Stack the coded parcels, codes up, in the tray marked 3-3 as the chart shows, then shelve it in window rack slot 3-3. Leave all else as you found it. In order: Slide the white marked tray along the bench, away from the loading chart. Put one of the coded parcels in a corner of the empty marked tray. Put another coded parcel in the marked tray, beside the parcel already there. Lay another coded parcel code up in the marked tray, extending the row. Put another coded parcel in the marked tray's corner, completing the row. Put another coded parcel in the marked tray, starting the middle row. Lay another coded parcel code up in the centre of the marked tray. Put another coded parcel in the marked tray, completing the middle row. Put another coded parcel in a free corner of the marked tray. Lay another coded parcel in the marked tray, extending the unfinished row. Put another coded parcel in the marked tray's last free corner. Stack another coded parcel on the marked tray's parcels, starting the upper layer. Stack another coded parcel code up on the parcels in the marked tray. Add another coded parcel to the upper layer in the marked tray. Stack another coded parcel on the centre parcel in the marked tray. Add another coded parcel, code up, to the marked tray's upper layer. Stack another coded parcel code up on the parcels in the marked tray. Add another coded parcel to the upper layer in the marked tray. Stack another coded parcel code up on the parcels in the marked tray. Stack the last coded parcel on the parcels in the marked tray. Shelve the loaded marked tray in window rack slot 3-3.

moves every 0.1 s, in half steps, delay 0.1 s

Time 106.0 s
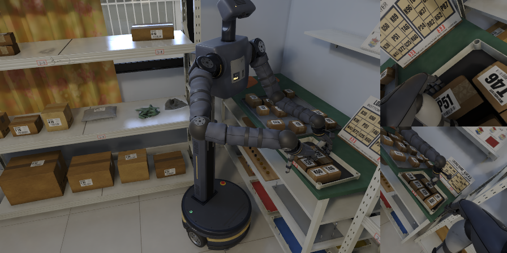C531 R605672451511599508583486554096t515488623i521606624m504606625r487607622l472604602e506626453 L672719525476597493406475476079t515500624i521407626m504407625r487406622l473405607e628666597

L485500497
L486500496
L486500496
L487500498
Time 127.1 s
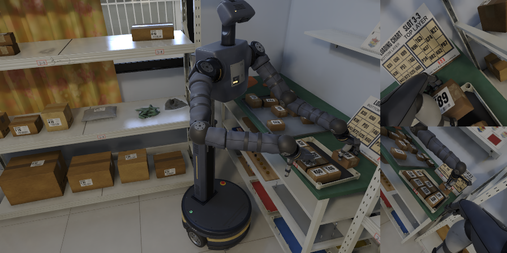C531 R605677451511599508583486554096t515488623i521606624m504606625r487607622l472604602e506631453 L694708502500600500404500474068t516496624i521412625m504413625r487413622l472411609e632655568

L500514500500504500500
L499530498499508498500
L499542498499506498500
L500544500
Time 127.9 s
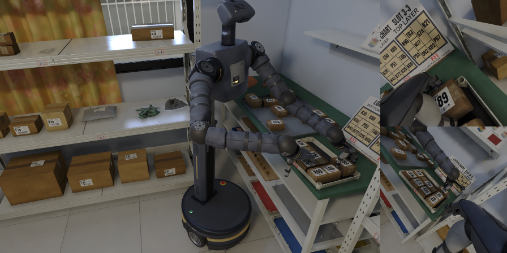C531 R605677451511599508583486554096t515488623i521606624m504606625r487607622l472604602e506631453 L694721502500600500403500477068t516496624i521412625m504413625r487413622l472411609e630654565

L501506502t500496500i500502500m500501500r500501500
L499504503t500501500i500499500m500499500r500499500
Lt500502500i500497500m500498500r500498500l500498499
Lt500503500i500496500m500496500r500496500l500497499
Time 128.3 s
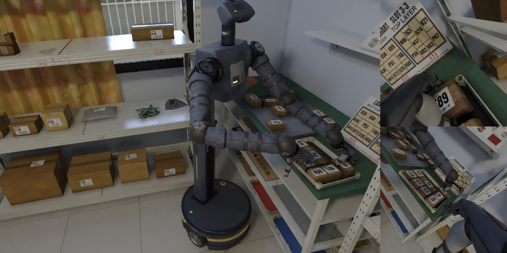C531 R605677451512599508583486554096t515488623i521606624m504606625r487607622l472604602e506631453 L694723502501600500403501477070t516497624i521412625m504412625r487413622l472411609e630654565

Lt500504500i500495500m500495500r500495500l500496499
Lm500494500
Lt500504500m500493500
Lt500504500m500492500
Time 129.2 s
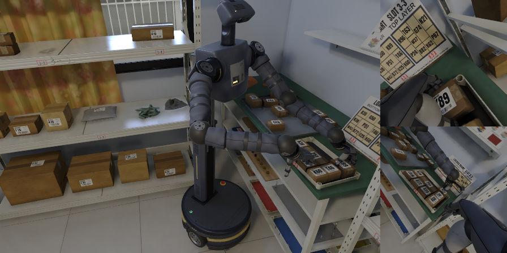C531 R605677451511599508583486554096t515488623i521606624m504606625r487607622l472604602e506631453 L694721503492600498403492477083t516502624i521406625m503402625r487407622l473408608e632653566

L505480504494498522500m500503500
L497488502496498514500t500501500m501505500
L490494499498500505500t499499500m500503500r500499500
L487498498t499497500r500498500l500498499
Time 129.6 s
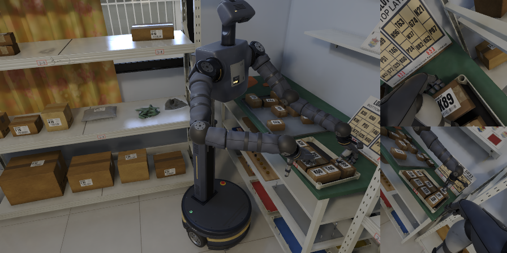C531 R605677451511599508583486554096t515488623i521606624m504606625r487607622l472604602e506631453 L694719503482598495405481476084t517505624i521406625m504405625r487407622l473408608e634652566

L489500497t499496500l500497499
L489500497r500499500
L490500499
L496496500
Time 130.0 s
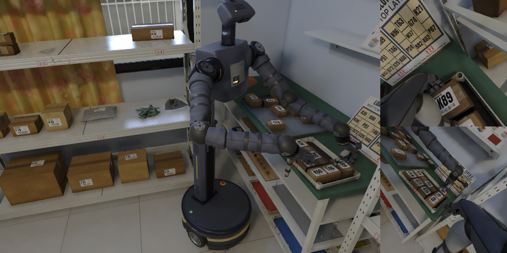C531 R605677451511599508583486554096t515488623i521606624m504606625r487607622l472604602e506631453 L691718502481598495405481476080t516501624i521406625m504406625r487405622l473406607e633654566

L502492499
L503494501
hold
L501500502
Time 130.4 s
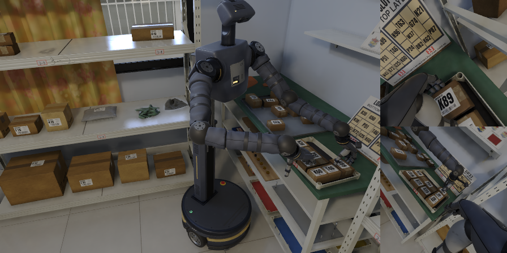C531 R605677451511599508583486554096t515488623i521606624m504606625r487607622l472604602e506631453 L692717502481598495405481476080t516500624i521406625m504406625r487405622l473405607e633654567

Lt499500500
R500498500 L500498500
R500490500e500490500 L500488500e503488501
R500474500e500474500 L500474500e503472501
R498458501e500460500 L500458500e502460499
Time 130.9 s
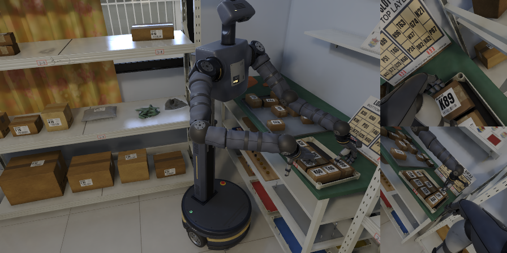C531 R605675451511599508583486554096t515488623i521606624m504606625r487607622l472604602e506630453 L692715502481598495405481476080t515500624i521406625m504406625r487405622l473405607e633653567

R499450503e499454498 L499450503l500499500e500458500
R499446503e499454498 L499446503e501458502
R500452500e500456500 L500452500e500458500
R500462500e500460500 L500462500e501458497
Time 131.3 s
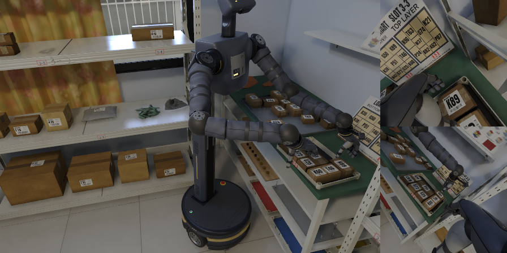C531 R605664451512599508583486554096t515488623i521606624m504606625r487607622l472604602e505620453 L692704502482598495405481476080t515500624i521406625m504406625r487405622l473406607e633644567

R500476500e501464502 L500474500e500458496
R500490500
hold
hold
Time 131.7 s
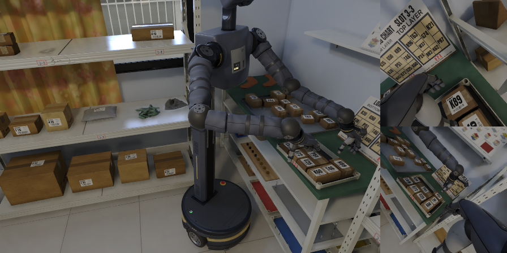C531 R605660451511599508583486554096t515488623i521606624m504606625r487607622l472604602e506613453 L691700502481598495405481476080t515500624i521406625m504406625r487405622l473406607e633636567

hold
hold
L506490522
L512482549501500497500t500503500i500497500m500498500r500497500l499496498
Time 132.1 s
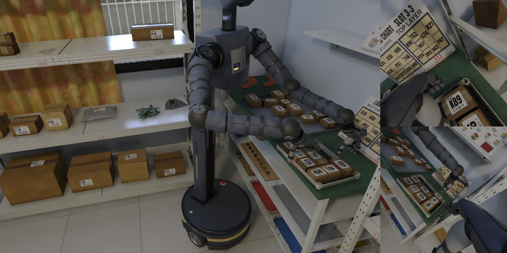C531 R605660451511599508583486554096t515488623i521606624m504606625r487607622l472604602e506613453 L692700503481598495405481476080t515500624i521406625m504406625r487405622l473406607e633636567

L517480575
L522480591501500497500i500498500
L524484599501500497500
L525490601502500496500
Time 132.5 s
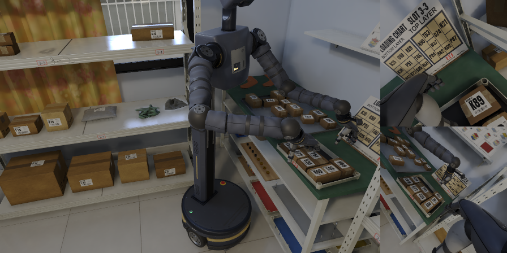C531 R605659451511599508583486554096t515488623i521606624m504606625r487607622l472604602e506613453 L696695520484599495404483476085t515503624i521403625m504404625r487403622l473405607e634645581

L526496603502500496500
L524502604501500497500e506516591
L524504604501500497500
L527506604502498496500
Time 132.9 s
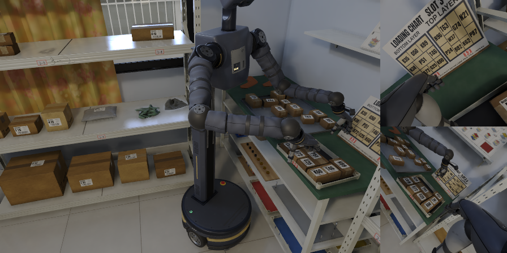C531 R605660451511599508583486554096t515488623i521606624m504606625r487607622l472604602e506613453 L702695546487599497404487476085t515503624i521403625m504404625r487403622l473405607e635651606

L526506603502498495500
L524506604
L524508604501500497500
L526510603502500495500
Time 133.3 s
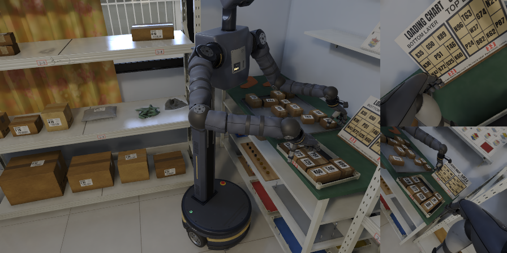C531 R605659451511599508583486554096t515488623i521606624m504606625r487607622l472604602e506613453 L708696569490599497404490475085t515503624i521403625m504404625r487403622l473405607e633651624

L526510603e493484577
L524510604502500496500
L524512604502500496500
L523514602500500496500
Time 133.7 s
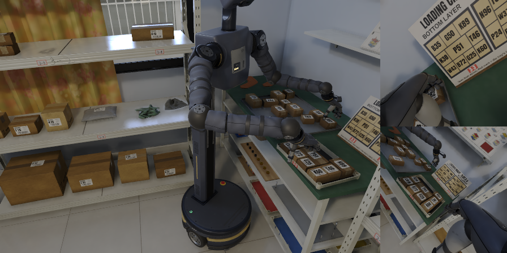C531 R605659451511599508583486554096t515488623i521606624m504606625r487607622l472604602e506613453 L714699592493600498403493475085t515503624i521403625m504404625r487403622l473405607e631647640

L523514602502500495500
L524514604
L526516603502498496500
L525520601502498495500
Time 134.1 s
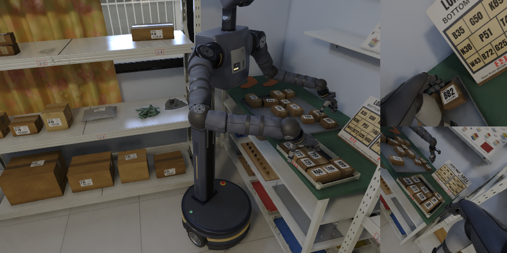C531 R605659451511599508583486554096t515488623i521606624m504606625r487607622l472604602e506613453 L719702612496600499403496475085t515503624i521403625m504404625r487403622l473405607e629644649

L522522596e496476537
L521520585501500497500
L517516566501500497500
L510514545501500497500
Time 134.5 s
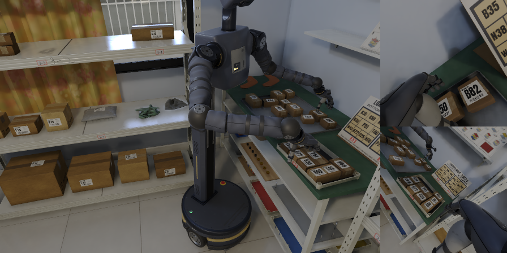C531 R605659451511599508583486554096t515488623i521606624m504606625r487607622l472604602e506613453 L724707634499600499403499475085t515503624i521403625m504404625r487403622l473405607e628638658

L506506522
L501502506
hold
hold
hold
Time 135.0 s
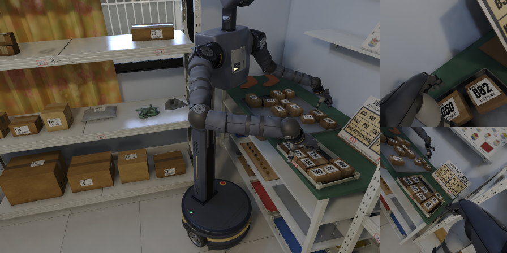C531 R605659451511599508583486554096t515488623i521606624m504606625r487607622l472604602e506613453 L725708637500600500403500475085t515503624i521403625m504404625r487403622l473405607e628638658

L499518498
L501538497501500497500
L502546499
L502546499
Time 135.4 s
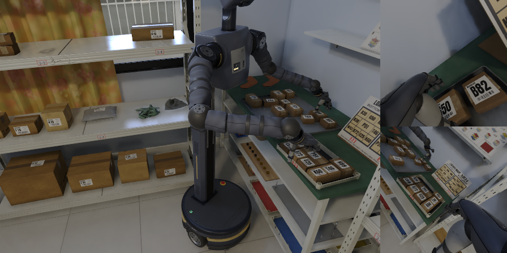C531 R605659451511599508583486554096t515488623i521606624m504606625r487607622l472604602e506613453 L725714637501600500403501475085t515503624i521403625m504404625r487403622l473405607e628641654

L500542500
L500534500
L500522500
L498512501
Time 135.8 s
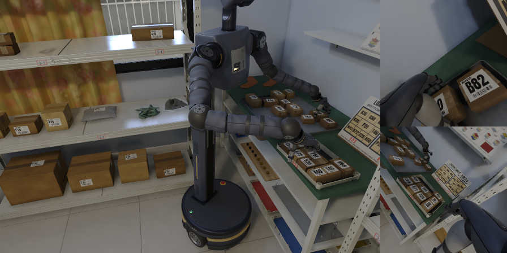C531 R605659451511599508583486554096t515488623i521606624m504606625r487607622l472604602e506613453 L725722636500600500403500475085t515503624i521403625m504404625r487403622l473405607e629643650

hold
hold
Lt500494500i500505500m500505500r500504500l500505502
Lt500493500r500505500l500506502
Lt500493500i500505500m500505500r500505500l500506502
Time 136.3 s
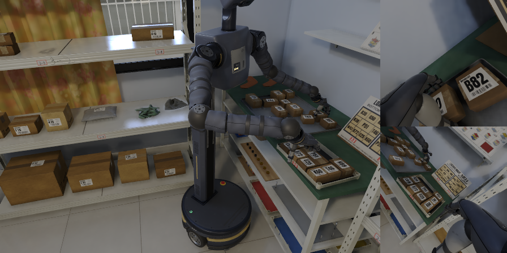C531 R605659451511599508583486554096t515488623i521606624m504606625r487607622l472604602e506613453 L725723637501600500403501475083t515502624i521404625m504405625r487403622l473406608e629643650

Lt500493500i500505500m500505500r500505500l500504500
Lt500498500i500506500m500505500r500505500l499497499
Li500505500m500505500r500505500
Lt499497500i500501500m501500500r500506500
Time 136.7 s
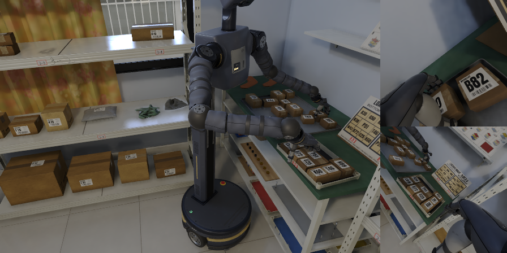C531 R605659451511599508583486554096t515488623i521606624m504606625r487607622l472604602e506613453 L725723637501600500403501475071t516498624i521411625m504412625r487411622l473414610e629643650

Lt500490501i500502500m501500500
Lt500484500i500505500m500501500r500501500
Lt500481500i500508500m500504500r500501500
hold
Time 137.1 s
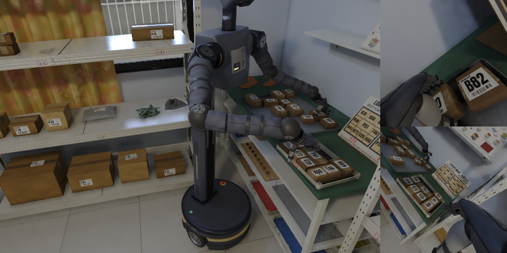C531 R605659451511599508583486554096t515488623i521606624m504606625r487607622l472604602e506613453 L725723637501600500403501475070t516495624i521411625m504411625r487413622l473412610e629643650

L500494500m500505500
L500486500i499509500r501503500
L500470500
L499452498
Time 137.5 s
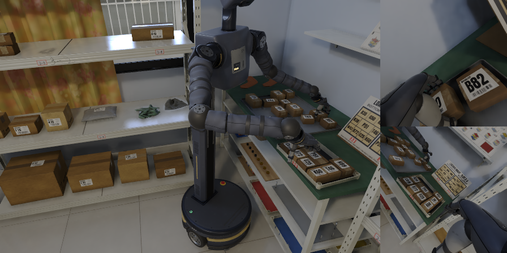C531 R605659451511599508583486554096t515488623i521606624m504606625r487607622l472604602e506613453 L725721637501600500403501475068t516495624i521411625m504412625r487412622l473412610e629642652

L495434487
L490424471
L482442444e496492514
L474466418
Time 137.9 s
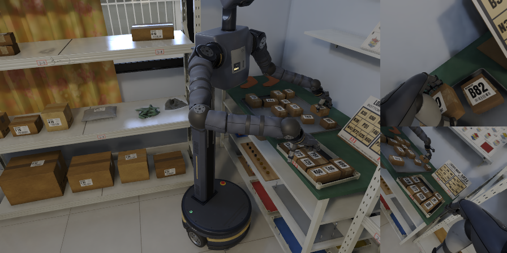C531 R605659451511599508583486554096t515488623i521606624m504606625r487607622l472604602e506613453 L724706632501600500403501475068t516495624i521411625m504412625r488413622l472412610e627640657

L469482405
L470488402
L470492402
L468494403
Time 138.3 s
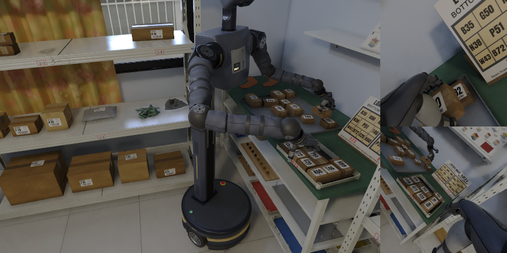C531 R605659451511599508583486554096t515488623i521606624m504606625r487607622l472604602e506613453 L717702611501600500403501475068t516495624i521411625m504412625r488413622l472412609e626645649

L468496403
L470498402e506524446
L470500402499500503500e506520441
L468500403e503520436
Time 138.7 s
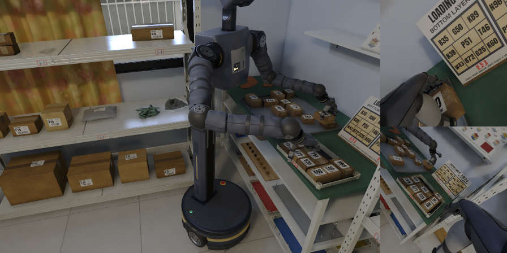C531 R605659451511599508583486554096t515488623i521606624m504606625r487607622l472604602e506613453 L711702592501600500403501475068t516495624i521411625m504412625r488413622l472411609e626650641

L468500403e501520433
L468502403500500500500e500518431
L469504405e501516428
L469504405e500512427
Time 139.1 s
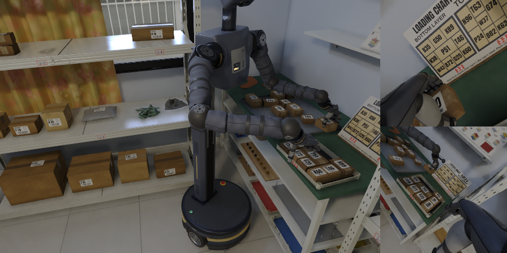C531 R605659451511599508583486554096t515488623i521606624m504606625r487607622l472604602e506613453 L704702570500600500403500474068t516495624i521411625m504412625r488413622l472411609e627654626

L468506403e498508423
L468508403500498500500e497504421
L469510405
L470512407
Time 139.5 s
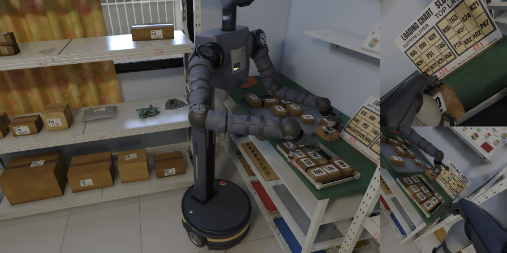C531 R605659451511599508583486554096t515488623i521606624m504606625r487607622l472604602e506613453 L696704546500600500404500473068t516495624i521411625m504412625r488413622l472411609e626656604

L470514411e503486432
L473514421t501484499i501509500r500503500e511480443
L482512439e506484453
L486510460
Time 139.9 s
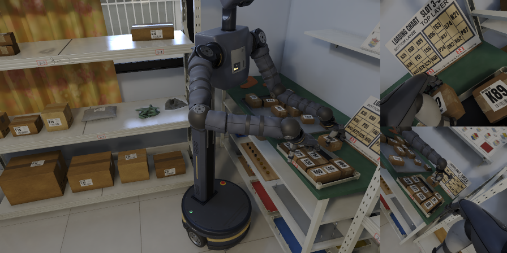C531 R605659451511599508583486554096t515488623i521606624m504606625r487607622l472604602e505613453 L690707527500600501404500473068t516495624i521411625m504412625r488413622l472411609e627653591

L494504481
L497500495
hold
hold
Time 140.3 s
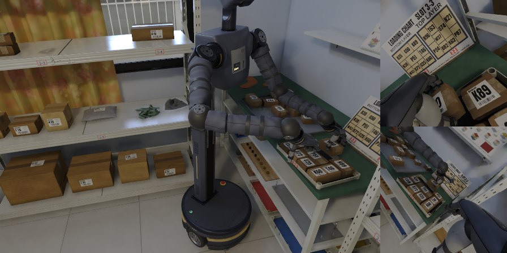C531 R605659451511599508583486554096t515488623i521606624m504606625r487607622l472604602e506613453 L689708523500600500404500473068t517495624i522411625m504412625r488413622l472411609e626652588

L500506500498506501500
L497512499498510501500
L498524501500510500500
L498534501
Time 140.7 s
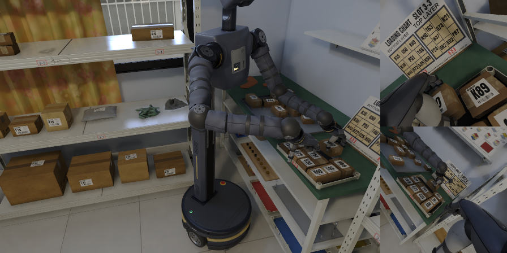C531 R605659451511599508583486554096t515488623i521606624m504606625r487607622l472604602e506613453 L689710523500600500402499478068t517495624i522411625m504412625r488413622l472411609e626653590

L498540501500502500500
L499540498
L500536500
L500528500
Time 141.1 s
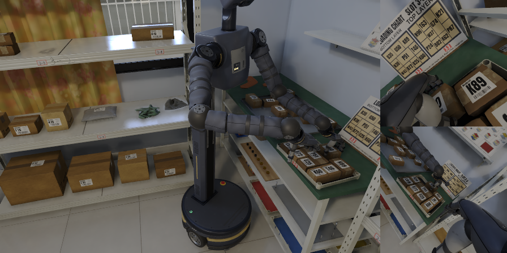C531 R605659451511599508583486554096t515488623i521606624m504606625r487607622l472604602e506613453 L688718523499600500402499480068t517495624i522411625m504412625r488413622l472411609e625653588

L500520500
L498512501t499488500i500507501m500504500r500502500l500499500
L498506501t500496500i500502500m500501500r500501500
Lt500501500i500499500m500499500r500499500
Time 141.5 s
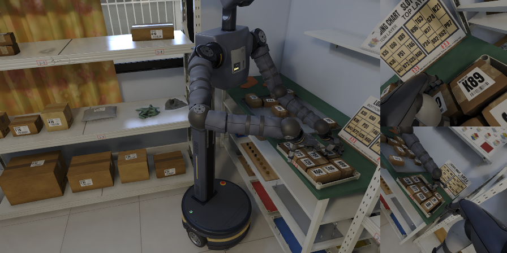C531 R605659451511599508583486554096t515488623i521606624m504606625r487607622l472604602e506613453 L688722523500600500402500480069t516495624i522411625m504412625r487413622l472411609e625653587

L500504500500500500500t500502500i500498500m500498500r500498500l500498499
Lt500503500i500497500m500496500r500496500l500497499
Lt500504500i500495500m500494500r500495500l500496499
Lt500505500m500492500r500495500l500497499
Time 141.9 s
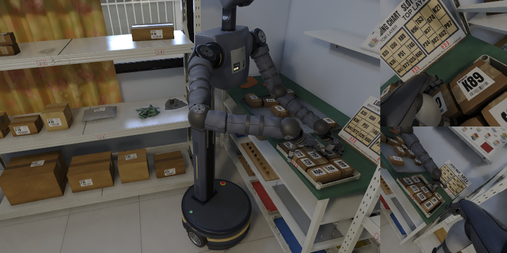C531 R605659451511599508583486554096t515488623i521606624m504606625r487607622l472604602e506613453 L688723523500600500402500480073t516498624i522409625m504412625r487410622l472408608e625653586

Lt499505500i500498500m500491500l500498499
Lm500490500
Lm501489500l500498499
L502502503499500503500m501489500
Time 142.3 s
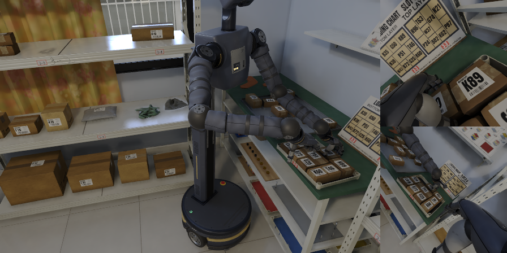C531 R605659451512599508583486554096t515488623i521606624m504606625r487607622l472604602e506613453 L688723523500600500402500480076t515499625i522405625m504410625r487406622l473408608e625652586

L505496504497498511500t499505499i499501500m501488500
L507488508497498520500m500488500
L508482507496496525500m500494500
L505480504495496524500m500505500
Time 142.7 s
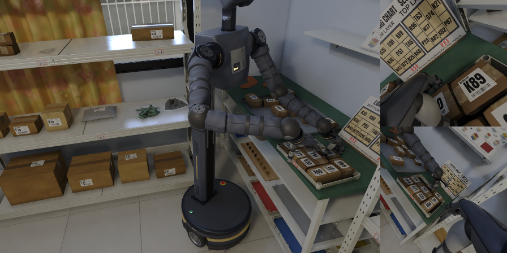C531 R605660451511599508583486554096t515488623i521606624m504606625r487607622l472604602e506613453 L689721524490599498403490478084t515501624i521406625m504399625r487406622l473408608e627651586

L498486501496498514500t500500499m500507500
L491496500t500498500m500506500
L487500498
L487500498t500498501
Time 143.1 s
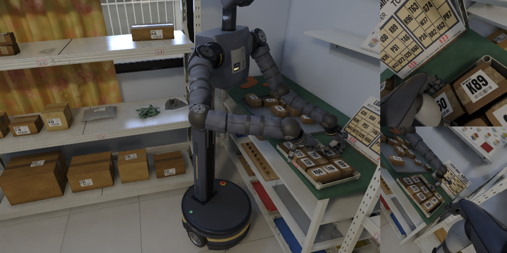C531 R605659451511599508583486554096t515488623i521606624m504606625r487607622l472604602e506613453 L688719524481598495405481477082t515502624i521406625m504405625r487406622l473407608e628651587

L489500497
L492498498
L497494499
L501488502
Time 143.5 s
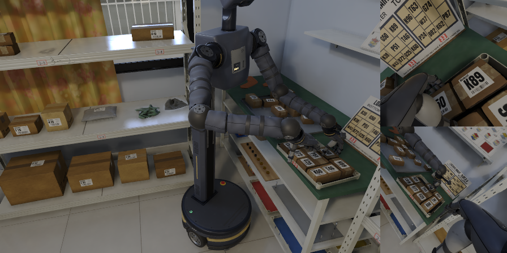C531 R605659451511599508583486554096t515488623i521606624m504606625r487607622l472604602e506613453 L686718523481598495405481477080t515500625i521406625m504405625r487406622l473407608e627652587

L503474501
L500460500
L500442500e512498514
L501432502e523494519
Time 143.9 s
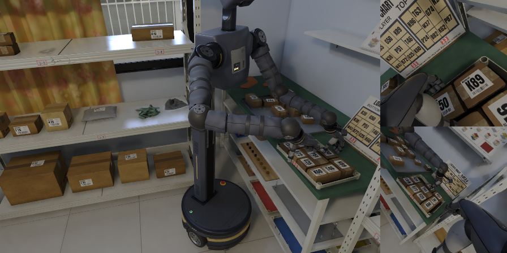C531 R605659451511599508583486554096t515488623i521606624m504606625r487607622l472604602e506613453 L686711523481598495405481477080t515500625i521406625m504405625r487406622l473407608e628652589

L501442502e525490516
L500460500e519490510
L500480500e508494502
L502494499
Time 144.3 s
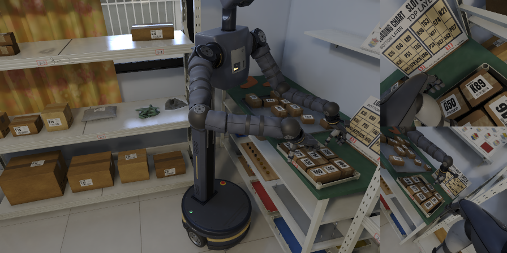C531 R605659451511599508583486554096t515488623i521606624m504606625r487607622l472604602e506613453 L686700523482598495405481477080t515500625i521406625m504405625r487406622l473407608e632650592

hold
hold
hold
Le488506495
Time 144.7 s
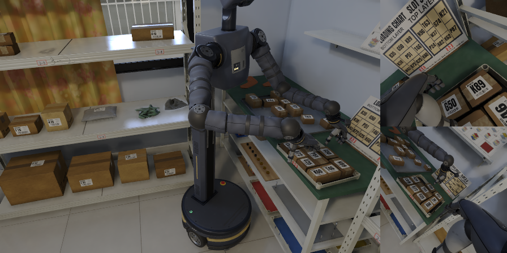C531 R605659451511599508583486554096t515488623i521606624m504606625r487607622l472604602e506613453 L686700523481598495405481477080t515500625i521406625m504405625r487406622l473407608e632650591

Le476512486
Le476510486
hold
hold
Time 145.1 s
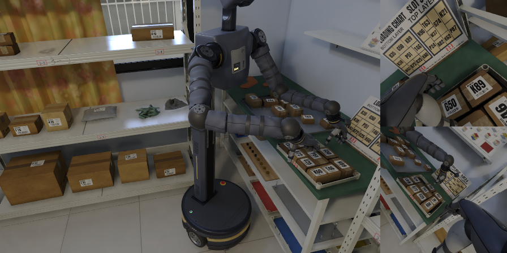C531 R605659451511599508583486554096t515488623i521606624m504606625r487607622l472604602e506613453 L686700523481598495405481477080t515500625i521406625m504405625r487406622l473407608e628652589

hold
L510492517500508500500
L519484538499516498500e519504549
L527480556496524498500
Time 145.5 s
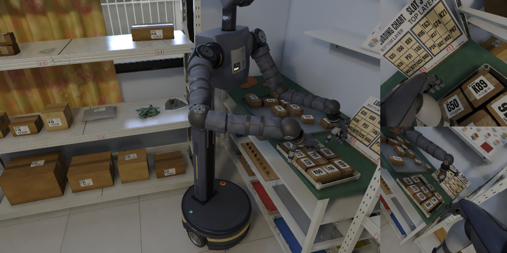C531 R605660451511599508583486554096t515488623i521606624m504606625r487607622l472604602e506613453 L688698527482598496403481483080t515500625i521406625m504405625r487406622l473407608e630652594

L532480569496530498500t500503500i500497500m500498500r500497500l500495498
L531482579498534497500
L529488583498536497500
L521494582496536498500
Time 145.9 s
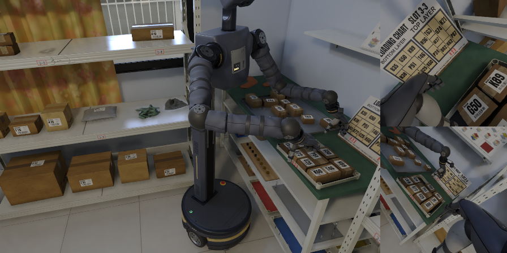C531 R605659451511599508583486554096t515488623i521606624m504606625r487607622l472604602e506613453 L695695544484599499402484508085t515503625i521404625m504404625r487403622l473403606e633652614

L513500584496534498500
L503502586498534497500
L495504584498534497500
L485506582496534498500
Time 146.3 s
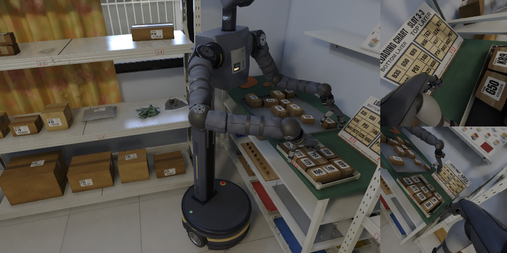C531 R605659451511599508583486554096t515488623i521606624m504606625r487607622l472604602e506613453 L696695563486599501407487535085t515503625i521403625m504404625r487403622l473402606e632649636

L475506581496534498500e482458607
L465506580498534497500
L460506576498536497500
L453508571496536498500
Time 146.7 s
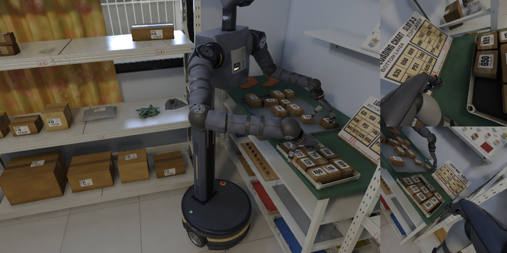C531 R605659451511599508583486554096t515488623i521606624m504606625r487607622l472604602e506613453 L689696581490599503420490559085t515503625i521403625m504404625r487403622l473402606e628638659

L446510567496534498500
L439512562498534497500
L434512558498534497500
L430512556498534497500
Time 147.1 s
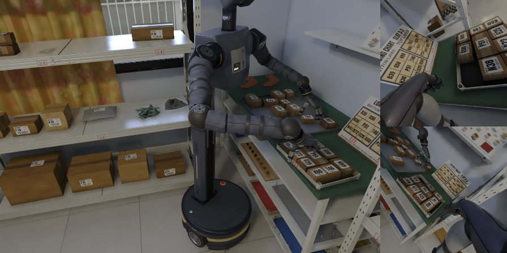C531 R605659451511599508583486554096t515488623i521606624m504606625r487607622l472604602e506613453 L676699595493600502438494578085t515503625i521403625m504404625r487403622l473402606e622623675

L427512553499534498500
L425514550499536498500
L423518546496536498500e501430527
L421520543496534498500e485454522
